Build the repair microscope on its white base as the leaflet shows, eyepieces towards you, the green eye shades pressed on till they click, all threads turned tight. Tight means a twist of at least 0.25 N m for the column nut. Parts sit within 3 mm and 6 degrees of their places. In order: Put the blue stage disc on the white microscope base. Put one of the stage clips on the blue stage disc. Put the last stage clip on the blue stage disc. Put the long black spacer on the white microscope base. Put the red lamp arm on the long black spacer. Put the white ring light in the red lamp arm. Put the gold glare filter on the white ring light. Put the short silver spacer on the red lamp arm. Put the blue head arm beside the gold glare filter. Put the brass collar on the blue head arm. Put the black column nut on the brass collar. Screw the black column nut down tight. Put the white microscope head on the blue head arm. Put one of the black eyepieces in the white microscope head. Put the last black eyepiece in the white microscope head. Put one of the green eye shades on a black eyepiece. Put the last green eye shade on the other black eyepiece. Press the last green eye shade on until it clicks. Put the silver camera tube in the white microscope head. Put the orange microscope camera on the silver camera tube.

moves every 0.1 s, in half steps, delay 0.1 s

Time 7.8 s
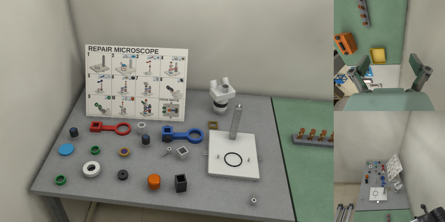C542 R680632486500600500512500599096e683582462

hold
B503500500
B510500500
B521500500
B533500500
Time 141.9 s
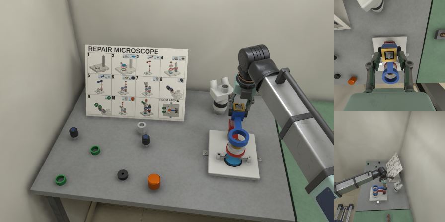C542 R565671452502598520599500487048e570620417

R495434489
R479460490497500500500
R458490485
R427518473496500501500
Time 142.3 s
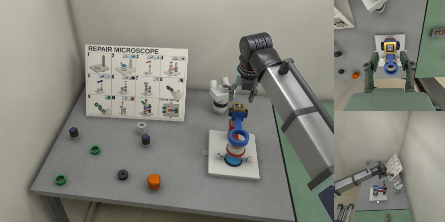C542 R563661450502598519599500487055e569611416

R402536464494500500500
R385544455493500501500
R377550452493500501500
R375550450493500501500
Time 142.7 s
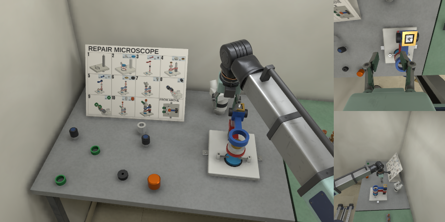C542 R548667444502599516599500487055e558615413

R374550449493500501500
R375552450493500501500
R375550450493500501500
R375550450493500501500
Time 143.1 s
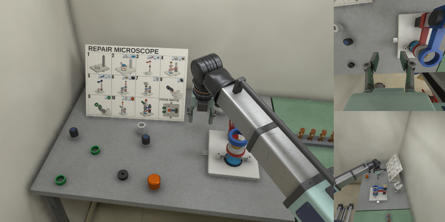C542 R527675436502599513599500487055e540622408

R374550449493500501500
R374550449493500501500
R375552450491500503500
R375552450
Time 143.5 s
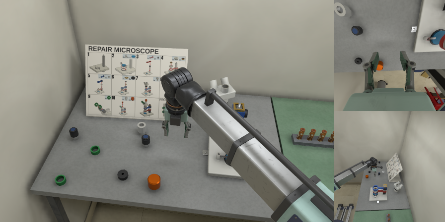C542 R504684426502600508599499487055e517630402

R375552450493500504500
R377554449493500501500
R377554449493500501500
R380556452493500501500
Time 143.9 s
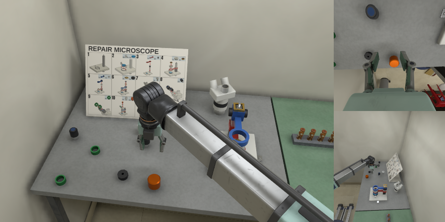C542 R486692419501600505599500487055e504636398

R384554453494500503500
R399552461494500503500
R419550467
R447548479
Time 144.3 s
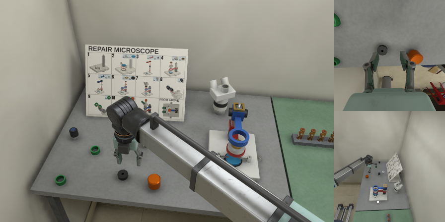C542 R467701412500600501599500487055e487644394

R472546488499500501500
R490534496
hold
R500506500
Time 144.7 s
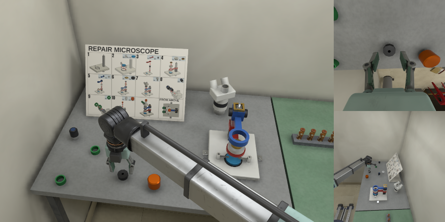C542 R462708410500600501599500487055e481650393

hold
hold
hold
R501516501
R501532501
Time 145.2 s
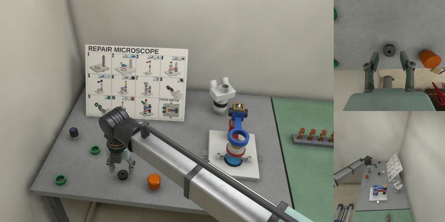C542 R462708410500600501599500487055e481651393

R501542501
R500538500
R500524500
hold
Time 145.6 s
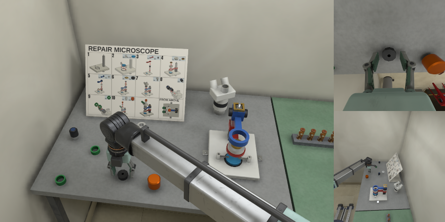C542 R462715410500600501599500487055e481657393

hold
hold
hold
R500500500499500499460
R500500500499500499460
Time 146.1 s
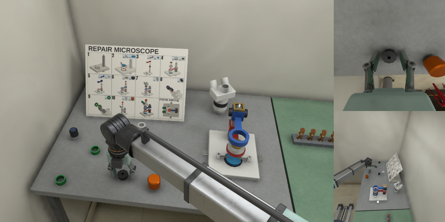C542 R462715410500600501599500487055e481657393

R500500500500500500460
hold
R500500500500500500460
R500500500500500500490
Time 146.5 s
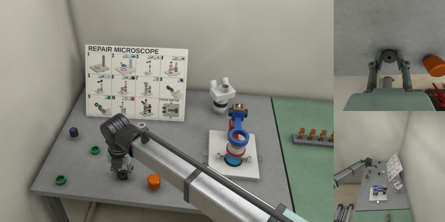C542 R462715410500600500599500487037e481657393

R500500500500500500490
R500500500500500500490
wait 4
R500476500500496500500
R501454501500492500500
R513438505500480500500
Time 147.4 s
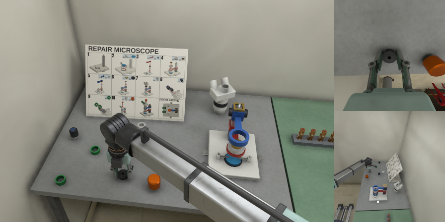C542 R462714410500600500599500488037e481657393

R529438513500466500500
R559440524500446500500
R584440536500428500500
R604438542500416500500
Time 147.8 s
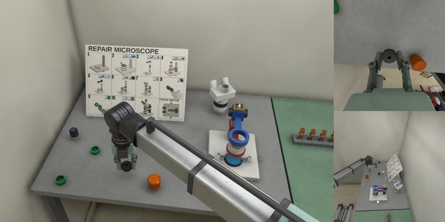C542 R468704413500600500600500509037e484648394

R609442545500408500500
R609444545500406500500
R606446545499404499500
R605448544501404499500
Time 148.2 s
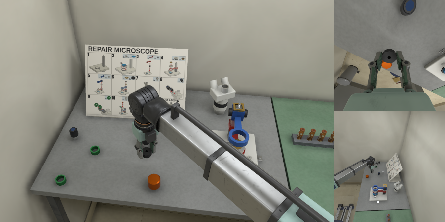C542 R486694420499600500583501556037e500639400

R602450544501404499500
R601452542501404499500
R601452542500404500500
R601452542500404500500
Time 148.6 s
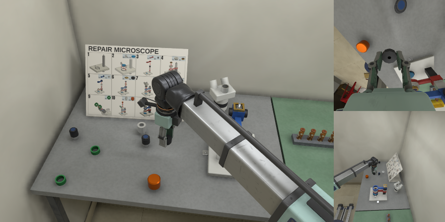C542 R505685428500600500535500594037e519630407

R599454541500404500500
R598454542501404499500
R598454542501404499500
R601454542501404499500
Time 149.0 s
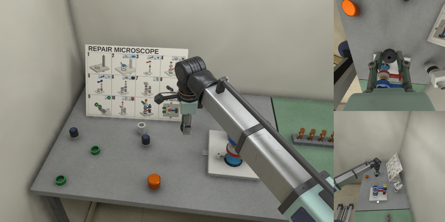C542 R519678434499600500488500599037e530625412

R601452542500404500500
R604452542499404499500
R606452545500404500500
R611452547501404499500
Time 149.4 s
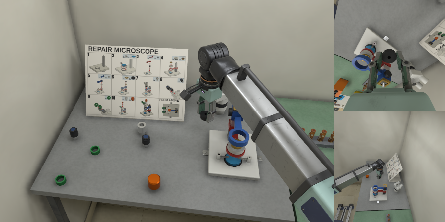C542 R536670441499600500439500579037e544619418

R613452547500404500500
R609456545501410499500
R602460544500420500500
R585472535500434500500
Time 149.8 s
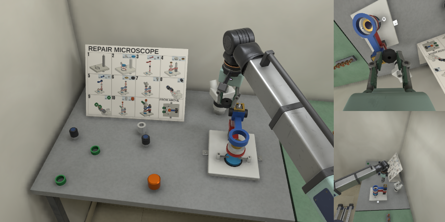C542 R556662449499600500405500532037e564610426

R569486529500450500500
R542508518501462499500
R520524509501472499500
R506526503
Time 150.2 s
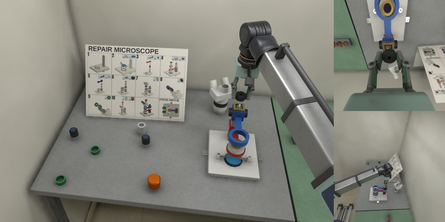C542 R565661453499600500400499509037e571609429

R500518500
hold
hold
R500500500
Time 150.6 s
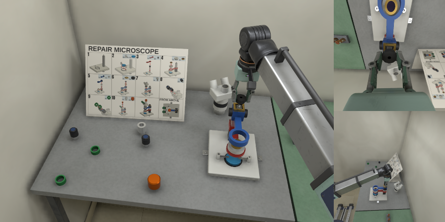C542 R565664453500600500400500504037e571612429

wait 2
R500504500
R500506500
R500508500
R500508500
R500508500
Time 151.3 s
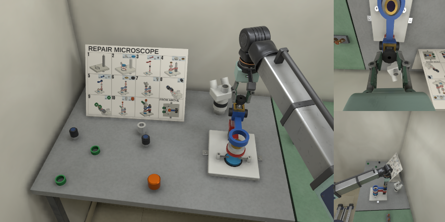C542 R565665453500600500400500504037e571613429

R500510500
R500508500
R500508500
R500508500
